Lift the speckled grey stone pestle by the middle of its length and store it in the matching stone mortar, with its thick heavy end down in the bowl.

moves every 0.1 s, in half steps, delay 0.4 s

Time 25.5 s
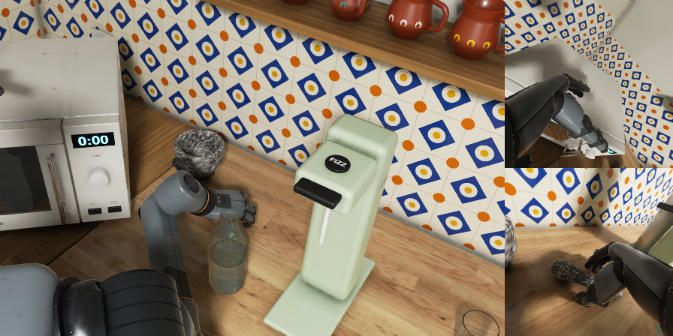C539 R500723474500593538598493516053t517511624i527581625m506582624r484581621e484698364 L389628458578540549560474425096t517513622i529394624m506393625r482393621e312650363

Rt500504500i499494500m500495500r500495500
Rt500505500i499494500m500495500r500495500
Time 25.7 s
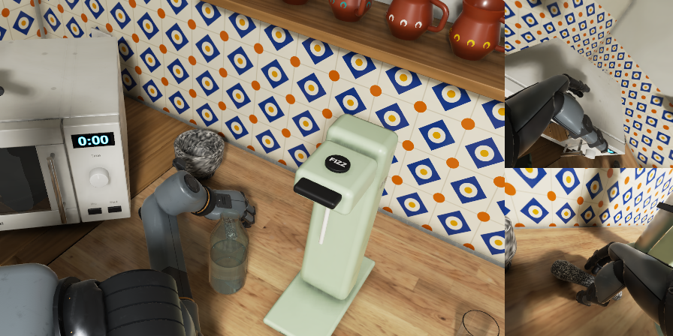C539 R500723474500593538598493516047t517514624i526577625m506578624r485578621e484698364 L389628458578540549560474425096t517513622i529394624m506393625r482393621e312650363

Rt500505500i499494500m500495500r500495500
Rt500505499i499494499m500495500r500495500
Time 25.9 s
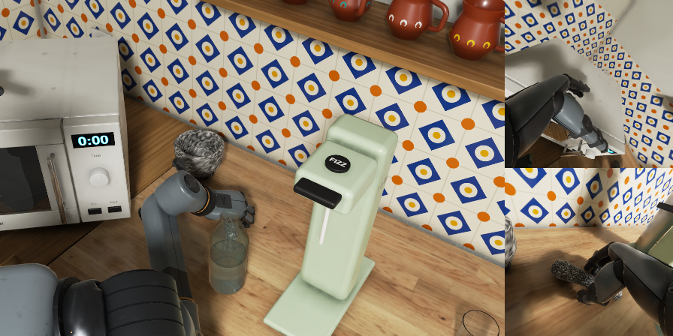C539 R500723474500593538598493516041t517516624i526573625m506575624r485575621e484698364 L389628458578540549560474425096t517513622i529394624m506393625r482393621e312650363

Rt500506499i500498499m500495500r500495500
Rm500495500r500495500
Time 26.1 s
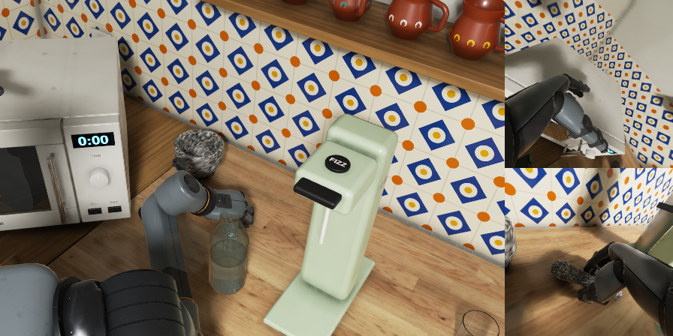C539 R500723474500593538598493516035t517518624i526570625m506572624r485572621e484698364 L389628458578540549560474425096t517513622i529394624m506393625r482393621e312650363

Rt500499500i500501500m500495500r500495500
Rt500501500m500499500r501494500
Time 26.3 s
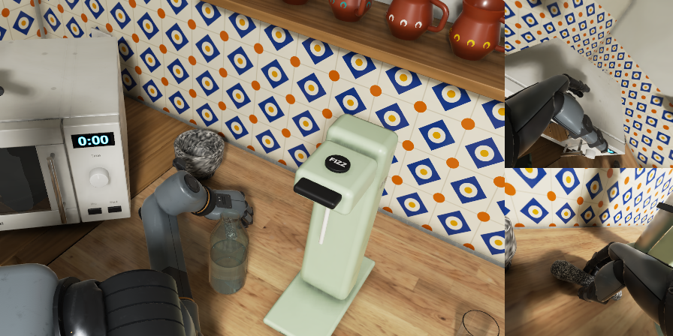C539 R500723474500593538598493516031t517521624i525567625m506569624r485570621e484698364 L389628458578540549560474425096t517513622i529394624m506393625r482393621e312650363

Rt501512497i499494498m500497498
Rt502524493i499488496m500495497r500498500
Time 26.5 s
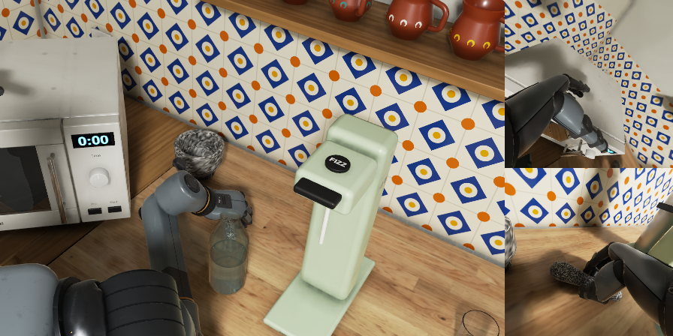C539 R500723474500593538598493516025t517524623i525565625m506565625r486567621e484698364 L389628458578540549560474425096t517513622i529394624m506393625r482393621e312650363

Rt502529490i499486495m500492496r500496499
R497496499499502498500t502527491i499486496m500492497r500495498
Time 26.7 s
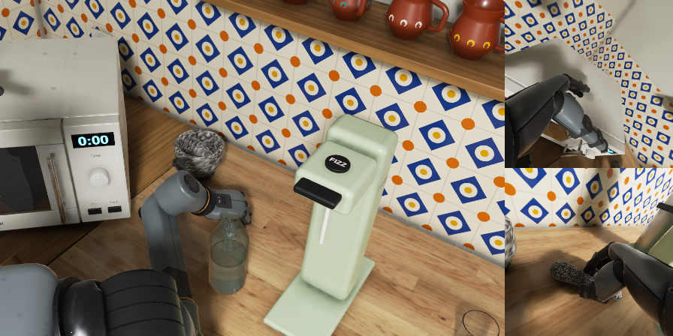C539 R500723474500593538598493516025t517523623i525566624m506564625r486564621e484698364 L389628458578540549560474425096t517513622i529394624m506393625r482393621e312650363

R497486499498506494500i499485495m500491497
R500468506495510491500t502522493i499487496m500493497r500496499
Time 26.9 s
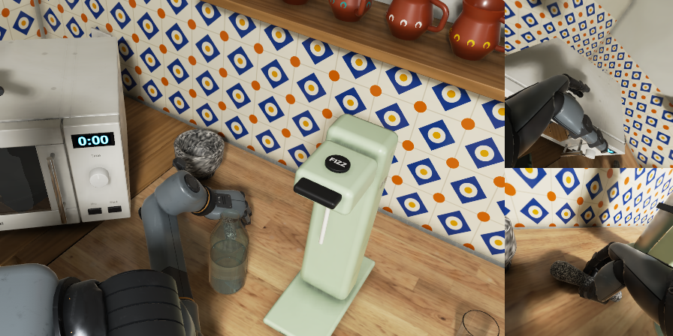C539 R500723474500593538598493516022t517525623i525565624m506564624r486563622e484698364 L389628458578540549560474425096t517513622i529394624m506393625r482393621e312650363

R505452515492514490500t502521494i499489497m500493498r500497499
R514434529489518491500t503524492i499488496m500492497
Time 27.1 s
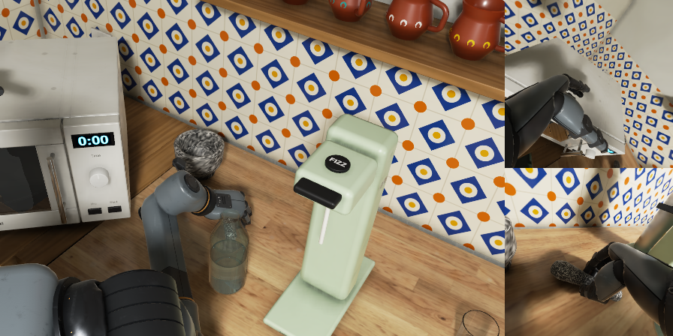C539 R500723474500593538598493516021t517527623i525564624m506564624r486563622e484698364 L389628458578540549560474425096t517513622i529394624m506393625r482393621e312650363

R522424548484518495500t504527491i499487496m500491497r500498499
R520422563479512494500i499489496m500490495r500497499
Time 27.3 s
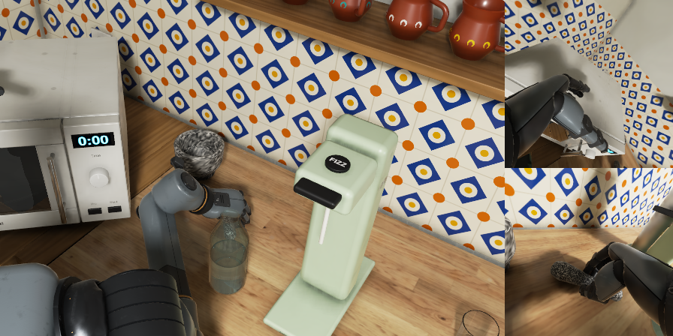C539 R500722474503593537599491514020t517527623i525564624m506564624r486562621e484698365 L389629458578540549560474425096t517513622i529394624m506393625r482393621e312650363

R515430567472504492500t502523492i499492498m500484494r500497499
R508436563468496487500t500515494i500494499m500488496
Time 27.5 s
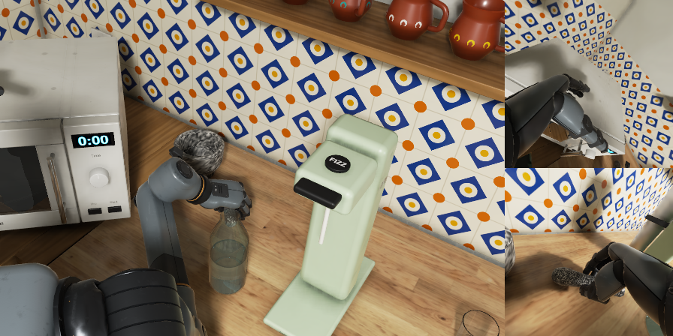C539 R501717475508594534599488510020t516527623i525563624m506564624r486561621e483696369 L389628458578540549560474425096t517513622i529394624m506393625r482393621e312650363

R500448552470488485500t501512495i499491497r500499500
R497456543471480488500t499487505i501506502m500506504r500503501
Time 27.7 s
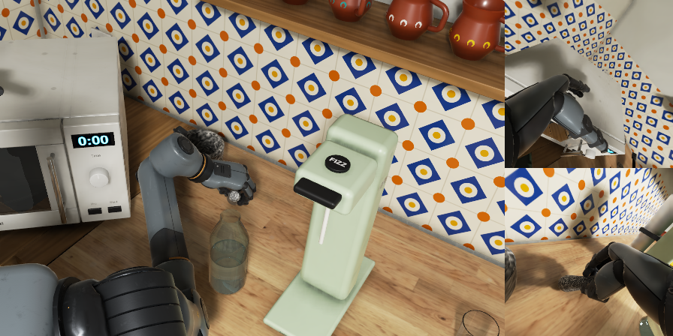C539 R503709480513595528599486504014t518531622i525558622m506566626r486560620e481691379 L389628458578540549560474425096t517513622i529394624m506393625r482393621e312650363

R497470528479482494500t499493505i500502503m500501504r500498501
Rt499495504i500501502
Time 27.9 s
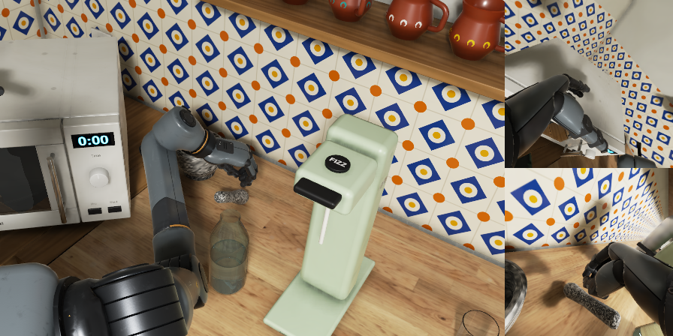C539 R505700489517597515598482504000t518545619i524555622m506553621r486558620e480682391 L389628458578540549560474425096t517513622i529394624m506393625r482393621e312650363

R498500501499498498500t499502501i500496500m500496500
Rt500505500i499494499m500496499r500496500
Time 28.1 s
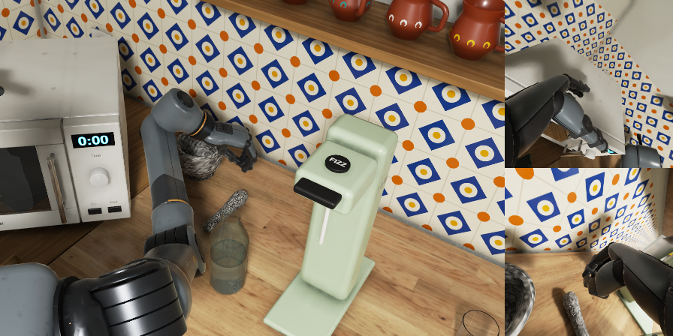C539 R505695494522597505597477512000t518545619i524554622m506553621r486557620e478673399 L389629458578540549560474425096t517513622i529394624m506393625r482393621e312650363

R500500500t501507498i500495499r500496500
Rt502517493i499491496m500495497
